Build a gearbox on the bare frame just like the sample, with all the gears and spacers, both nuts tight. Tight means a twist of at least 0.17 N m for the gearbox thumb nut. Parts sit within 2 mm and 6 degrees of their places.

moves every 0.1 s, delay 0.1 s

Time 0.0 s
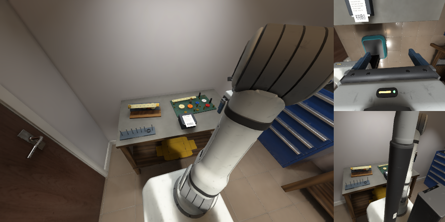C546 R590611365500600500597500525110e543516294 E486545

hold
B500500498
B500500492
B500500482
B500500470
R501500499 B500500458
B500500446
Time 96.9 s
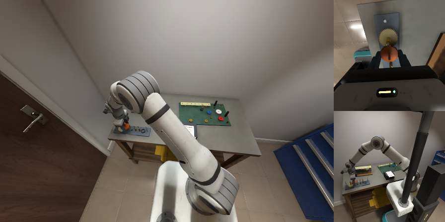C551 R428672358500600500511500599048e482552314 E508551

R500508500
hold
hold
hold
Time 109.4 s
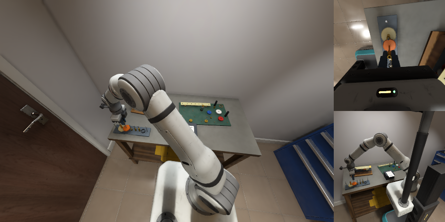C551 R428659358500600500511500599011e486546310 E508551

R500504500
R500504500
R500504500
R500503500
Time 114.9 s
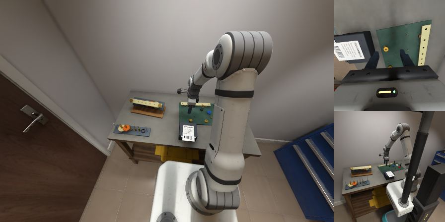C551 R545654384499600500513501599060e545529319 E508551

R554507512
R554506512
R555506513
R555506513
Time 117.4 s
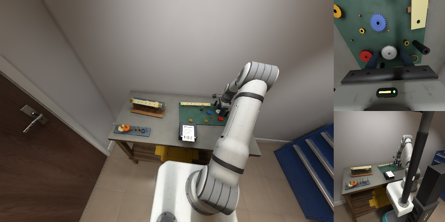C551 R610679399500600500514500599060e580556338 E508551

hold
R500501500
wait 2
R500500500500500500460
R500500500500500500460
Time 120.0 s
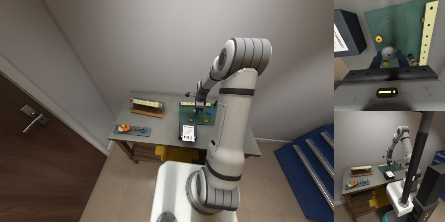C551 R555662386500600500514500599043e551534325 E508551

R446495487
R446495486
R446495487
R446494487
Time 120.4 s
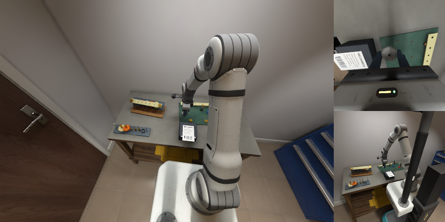C551 R532660380501600501513499599043e539531321 E508551

R446494487
R446494487
R446495487499499501500
R446495487
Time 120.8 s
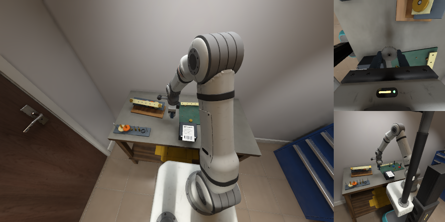C551 R509658374501600500513500599043e528529317 E508551

R446495487
R446495487
R446495488
R446494488
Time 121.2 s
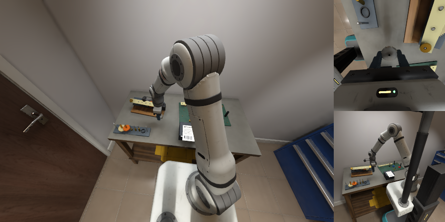C551 R486656369501600500512500599043e518530313 E508551

R446494487
R446495486
R446495487
R446495487
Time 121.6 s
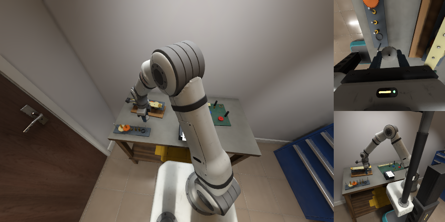C551 R463653363500600500512500599043e507532310 E508551

R447498487
R450502488
R460508490
R474514494
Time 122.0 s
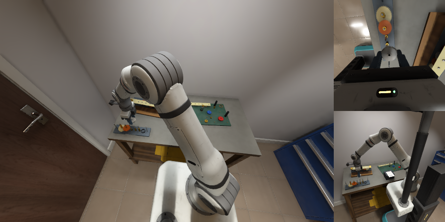C551 R442653358500600500512500599043e496537308 E508551

R487515497
R495511499
R499506500
R501503500501499500500
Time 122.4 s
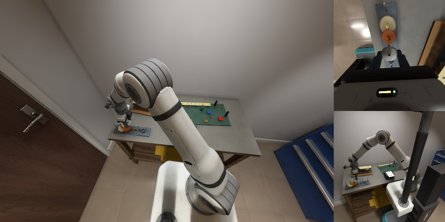C551 R437659357500600500512500599043e491541309 E508551

hold
R500500500500500500500
R500499500
hold
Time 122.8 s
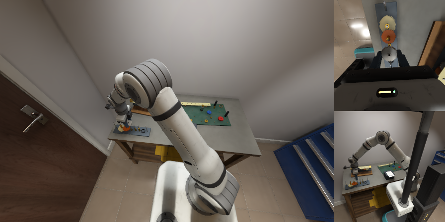C551 R437659357500600500511500599043e490542310 E508551

hold
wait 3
R500503500
R500505500
R500505500
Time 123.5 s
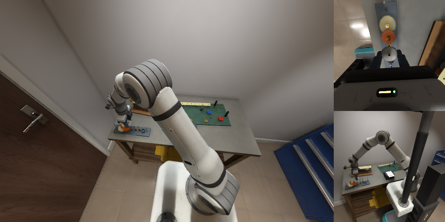C551 R437660357500600500511500599043e490542310 E508551

R500504500
R501504500
R500504500
R500503500
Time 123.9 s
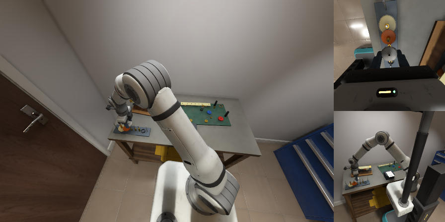C551 R437662357500600500511500599043e490543310 E508551

hold
hold
hold
R500504500
R500509500
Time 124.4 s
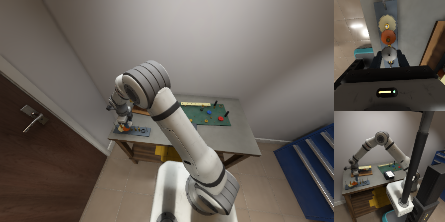C551 R437662357500600500511500599043e489543311 E508551

R500517500
R500522500
R500522500
R500517500
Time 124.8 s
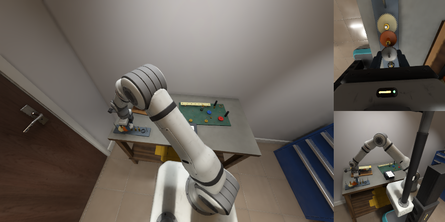C551 R437670357500600500511500599043e487546313 E508551

R500511500
R500506500
R500502500
hold
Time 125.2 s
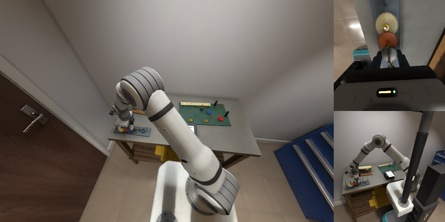C551 R437674357500600500511500599043e485549314 E508551

hold
R500501500500500500510
hold
hold
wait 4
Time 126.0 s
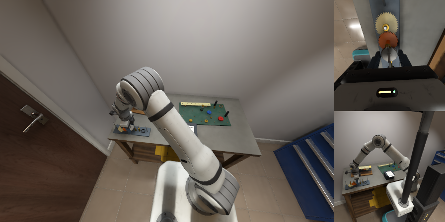C551 R437674357500600500511500599053e485549314 E508551

hold
R500496499
R500490500
R500478500
R500463500
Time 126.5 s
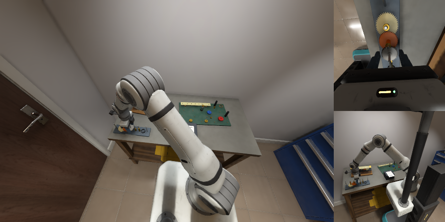C551 R437673357500600500511500599053e486548314 E508551

R501452500
R500446500
R508448503500499500500
R523456507500497500500
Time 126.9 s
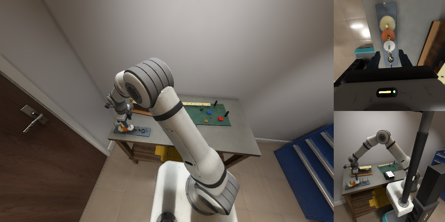C551 R437654357500600500511500599053e492539308 E508551

R539471512499495499500
R549487516499493499500
R553499518500492500500
R555504518500492500500
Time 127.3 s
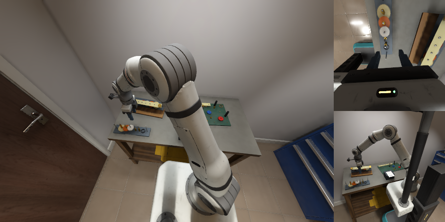C551 R451641362500600500505500600053e504531306 E508551

R555506517500492500500
R554507517500492499500
R555507518500491499500
R555507518500491499500
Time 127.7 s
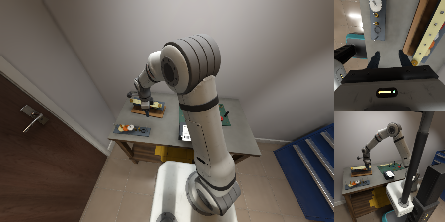C551 R474644369499600500493500600053e514528308 E508551

R555507518501491500500
R554507517501491500500
R554506517500491500500
R554506518500490499500
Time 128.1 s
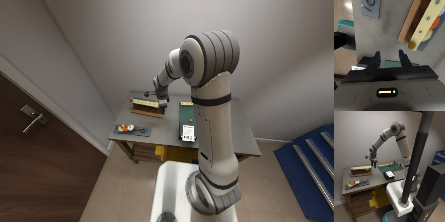C551 R497647376499600500480500598053e524527312 E508551

R555507518500490499500
R555507518501490499500
R555506518501491500500
R554506518500491500500
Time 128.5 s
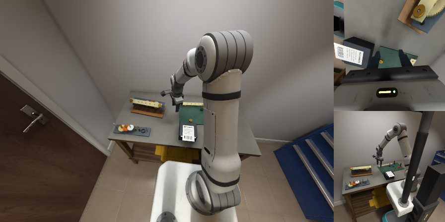C551 R520650384500600500466500594053e533528317 E508551

R554507517500490499500
R554507518500490499500
R555507518500491499500
R555507518501491500500
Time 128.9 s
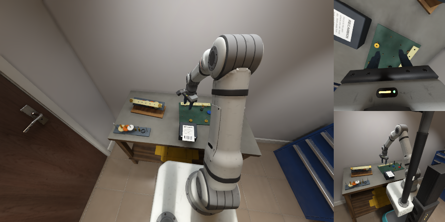C551 R543652391500600499453500588053e544532323 E508551

R554507517501491500500
R554507517500491499500
R555506518500491499500
R555507518500492500500
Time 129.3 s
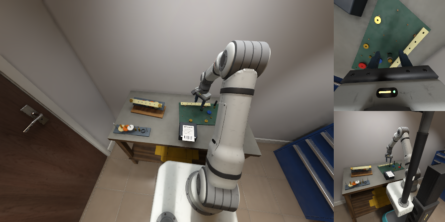C551 R566655399500600500441500581053e555537329 E508551

R554507518501492500500
R554509518501492499500
R552513517500493499500
R548519516500493500500
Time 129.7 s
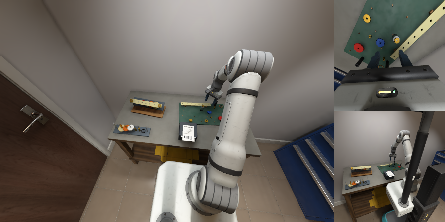C551 R589658407500600500432500573053e566546334 E508551

R537523512500494500500
R522525507
R509521503501499499500
R502514501
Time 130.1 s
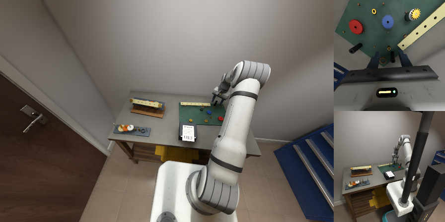C551 R605668411499600499426500568053e576557340 E508551

R500507500
hold
R499501500
hold
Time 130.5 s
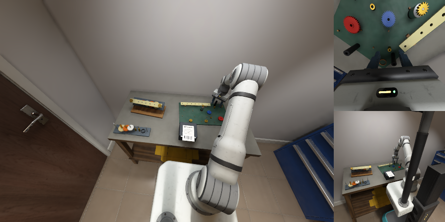C551 R605672412500600500426500567053e576560342 E508551

hold
hold
R500500500500500500472
hold
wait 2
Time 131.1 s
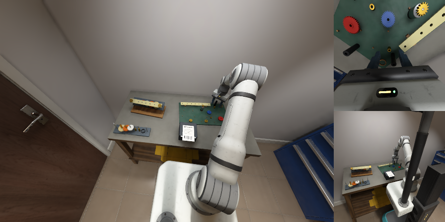C551 R605672412500600500426500568047e576560342 E508551

hold
hold
R500503500
R500508500
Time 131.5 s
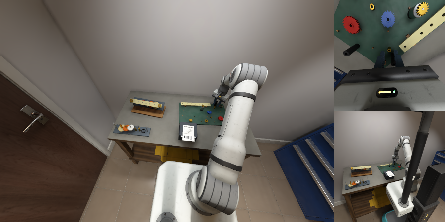C551 R605672412500600500426500568025e576560342 E508551

R500514500
R499519499
R499519500
R500513500
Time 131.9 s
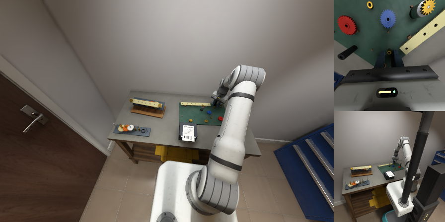C551 R605677412500600500426500568025e577563343 E508551

R500506500
hold
hold
hold
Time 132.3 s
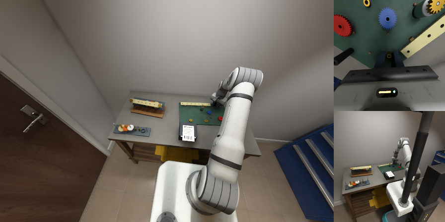C551 R605681412500600500426500568025e577565344 E508551

R500500500500500500475
hold
hold
hold
hold
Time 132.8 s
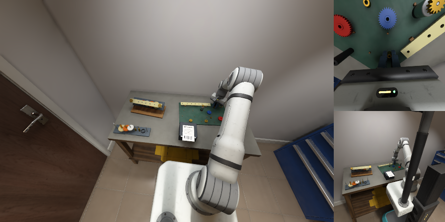C551 R605681412500600500426500568011e577565344 E508551

hold
R500498500
R500494500
R500486499
R498475499
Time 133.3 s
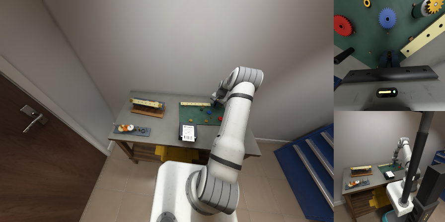C551 R605680412500600500426500568010e577564344 E508551

R488468496500502500500
R472468491500504500500
R458474486499506500500
R451482483499507500500
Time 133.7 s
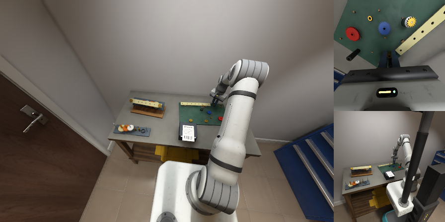C551 R597667409500600500429500570010e573555340 E508551

R448490482500508500500
R447494482500508501500
R446495482499508501500
R447495483499508501500
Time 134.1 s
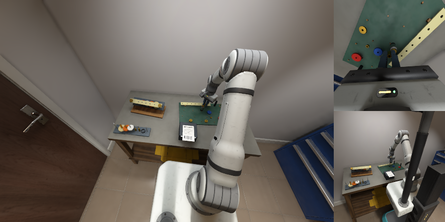C551 R576663402500600500437500578010e561544334 E508551

R447495483500508500500
R447495482500509500500
R446496482500509500500
R447496483500509501500
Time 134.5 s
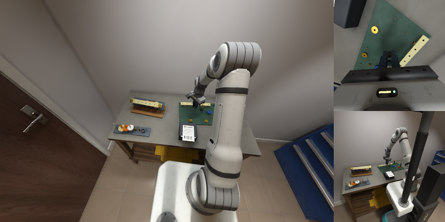C551 R553661395501600500448500585010e550538330 E508551

R447495483500509501500
R447495482499510500500
R447495482499510500500
R447496483500509501500
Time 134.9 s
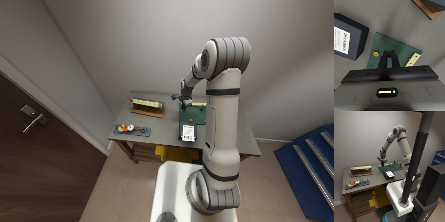C551 R530660387501600500460500592010e538534325 E508551

R447496483500509501500
R447495483500509500500
R447495482500509500500
R447495482500509501500
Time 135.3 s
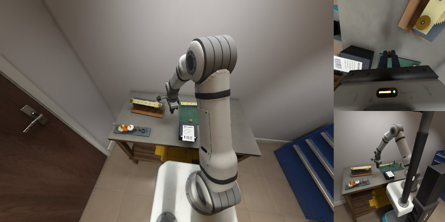C551 R508658380501600500473500596010e528532320 E508551

R447496482500509501500
R447496483499509500500
R447496483499509500500
R446495483500509501500
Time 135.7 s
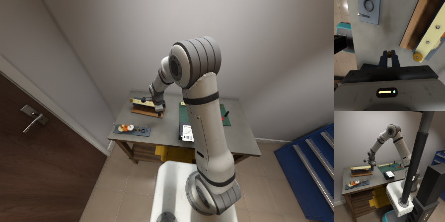C551 R486656373501600500486500599010e517531316 E508551

R447495483500509501500
R447495483500508501500
R447496483500508500500
R447496483500508500500
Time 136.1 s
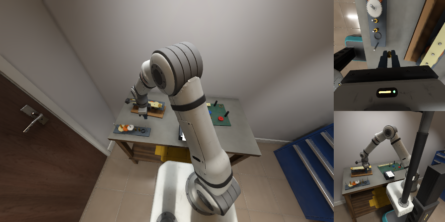C551 R463654365500600500498500600010e507533312 E508551

R448499483500507501500
R450503484500506501500
R459508487500505500500
R474514491500504500500
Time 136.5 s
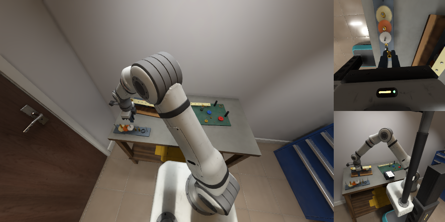C551 R442654359500600500509500600010e496537309 E508551

R488515496
R496511499
R499507500
hold
